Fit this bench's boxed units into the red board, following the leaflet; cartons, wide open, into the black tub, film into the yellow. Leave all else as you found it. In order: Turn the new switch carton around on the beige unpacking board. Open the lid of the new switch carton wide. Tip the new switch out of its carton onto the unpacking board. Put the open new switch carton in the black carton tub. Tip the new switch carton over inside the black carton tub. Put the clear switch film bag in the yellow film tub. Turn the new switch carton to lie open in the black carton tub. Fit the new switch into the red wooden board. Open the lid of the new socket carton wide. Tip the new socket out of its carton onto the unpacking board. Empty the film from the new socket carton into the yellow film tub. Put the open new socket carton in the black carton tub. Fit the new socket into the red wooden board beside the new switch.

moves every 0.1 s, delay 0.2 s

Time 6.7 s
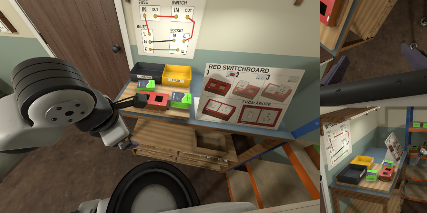C547 R479577298507594533558523422110e416573233

hold
R500498500
R500492500e500492500
R500483500e500483500
R500476500e500476500
R500472500e500473501
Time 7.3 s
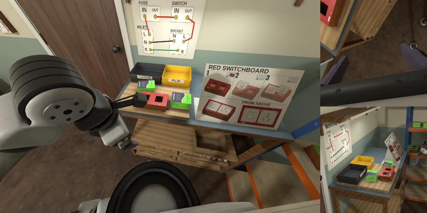C547 R479577298507594533558523422110e416574233

R500473500e500474501
R500477500e500477500
R500478500e500478500
R500478500e500478500
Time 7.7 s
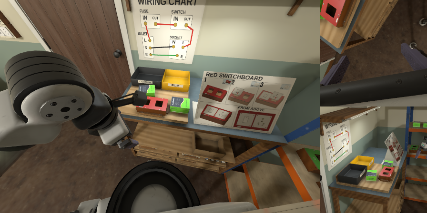C547 R479576298507594533558523422110e416573234

R500478500e500478500
R500481500e500480499
R500486500e500485499
hold
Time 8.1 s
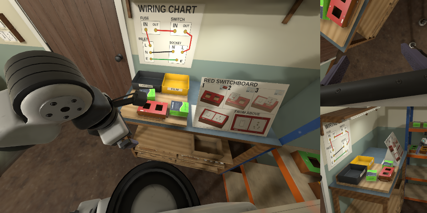C547 R479576298507594533558523422110e416573234

hold
hold
hold
hold
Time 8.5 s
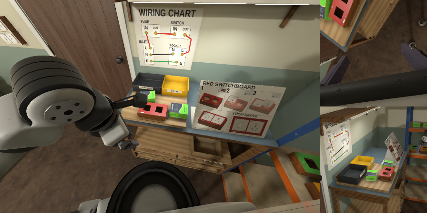C547 R479577298507594533558523422110e416573233

hold
B500503498
B501507494
B502513489
B502518485
B503523481
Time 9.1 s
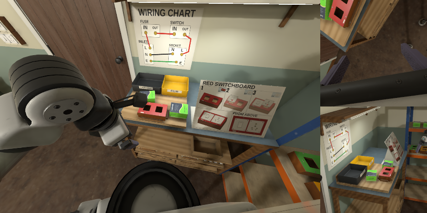C547 R479577298507594533558524422110e416572234

B504527477
B504531474
B505535471
B505538468
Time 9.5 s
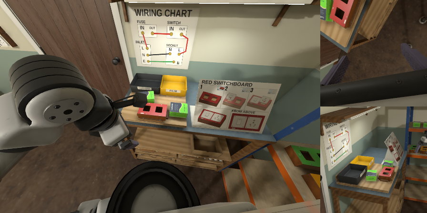C547 R479577299507594533558524422110e416572234

B506541466
B506542464
B507544463
B507545462
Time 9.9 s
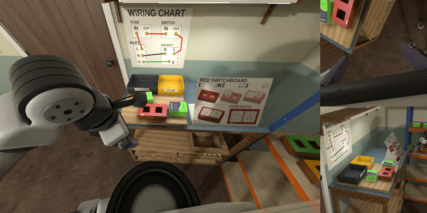C547 R479577298507594533558523422110e414572235

B507546462
B507545462
B507544462
B506543464
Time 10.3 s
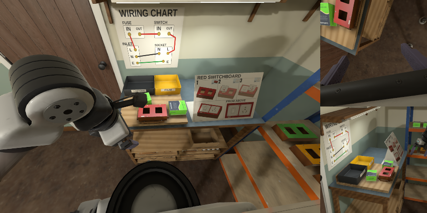C547 R479577298507594533558523422110e416572234

B506541466
B505538468
B505535470
B504531473
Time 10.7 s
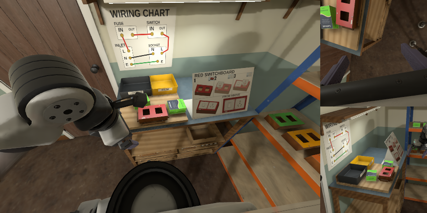C547 R479577298507594533558523422110e416572234

B504527477
B503523481
B502519485
B502514489
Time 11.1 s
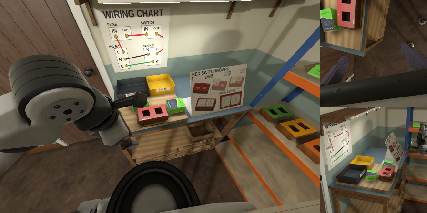C547 R479577298507594533558523422110e416572234

B501508493
hold
hold
hold
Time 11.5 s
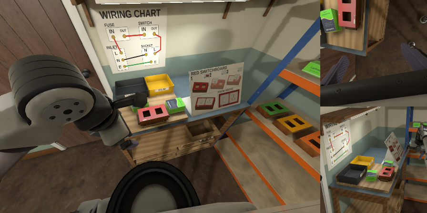C547 R479577298507594533558523422110e417572234

hold
R500501504500499500465
R501506522499492499500e504475497
R501513543497483498500e504459507
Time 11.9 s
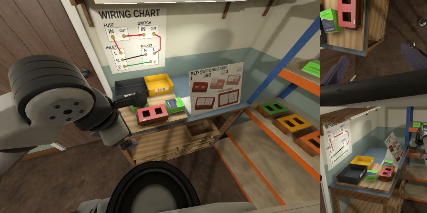C547 R479577298507594533558523422110e416572234

R500516554496479498500
R501516557498478498500
R502516557498478498500
R502516556499478497500e505479549
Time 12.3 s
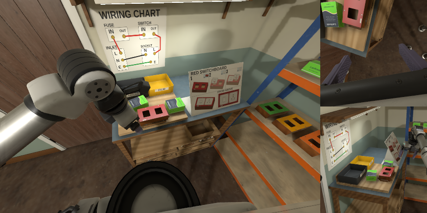C547 R479581313503595530572519433094e417560238

R502516556499478497500e506487552
R502516557499478496500
R502515557499478496500
R502515557499478496500
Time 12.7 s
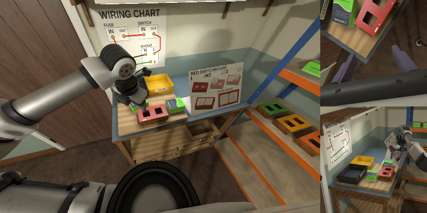C547 R480588335498596526589514458075e419550258

R502515557500478496500
R503516557500478496500
R503516557500478496500
R503515557500478496500
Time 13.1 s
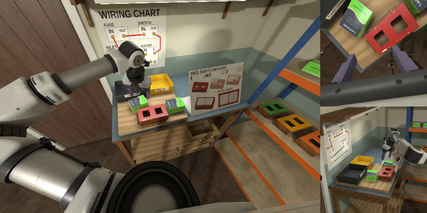C547 R480595358495597522599508487075e424546277

R503515557501478496500e521510545
R502515553501480496500
R502510534501487497500
R501504514
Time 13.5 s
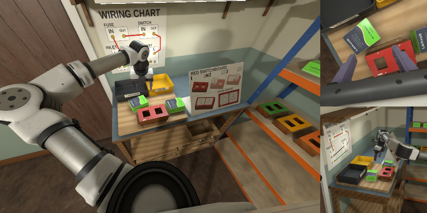C547 R481601381494598520598503518075e433547296

R500500502
hold
R502501500501502500524
R513507498505514501500
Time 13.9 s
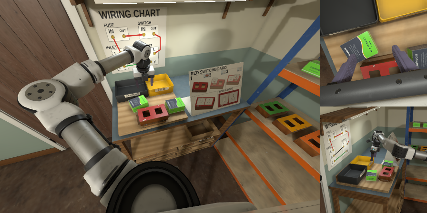C547 R481604390494598520596500529075e436550303

R526513495509527502500
R533517493511535501500
R535517493511537499500
R535518493511537498500
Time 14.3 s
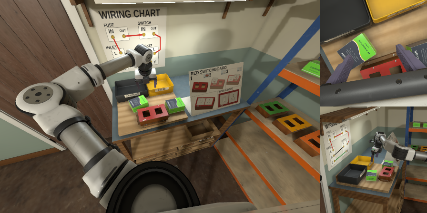C547 R486607389497596527599500510097e434552301

R536517492511536496500
R536517491510536495500
R536517490509536494500
R536517490508536492500
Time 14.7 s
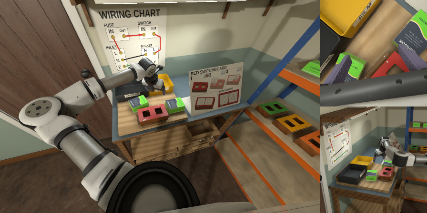C547 R501614386517591538591500459099e429562298

R536517489507536491500
R536517488507536490500
R534516487505534491500
R522510492503522494500
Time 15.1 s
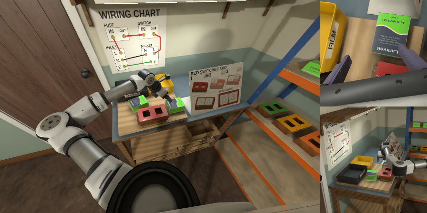C547 R518622382549582531554500416099e428583299

R508503497501509497500
R500500499
R499500499500500500500
R501502501
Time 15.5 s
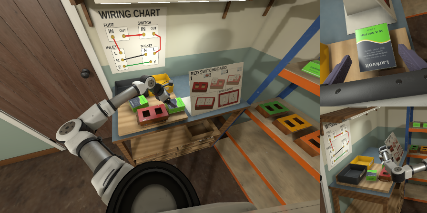C547 R526625379562576519530500405099e430590300

R506511503
R511522505
R512526504
R509522503
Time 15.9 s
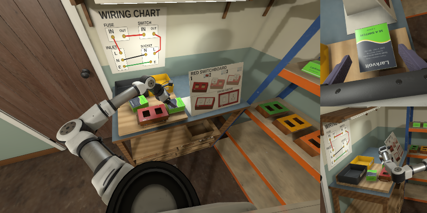C547 R526627379561576519530500405099e431591301

R504513502
hold
hold
hold
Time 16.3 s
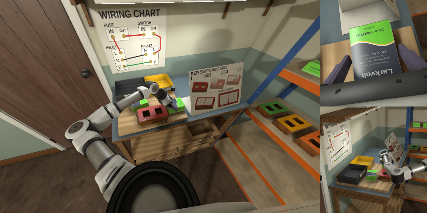C547 R530635380561577519530500405099e433595303

R500500500500500500483
hold
hold
hold
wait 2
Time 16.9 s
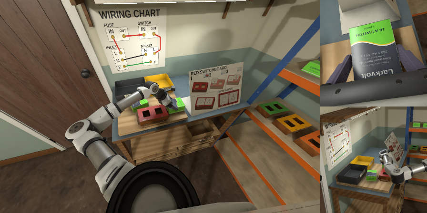C547 R530635381561577519530500405087e433595303

R500497500
R500493500500499500494
R501490499500496500500
R502490499500491500500
R502492499500484500500
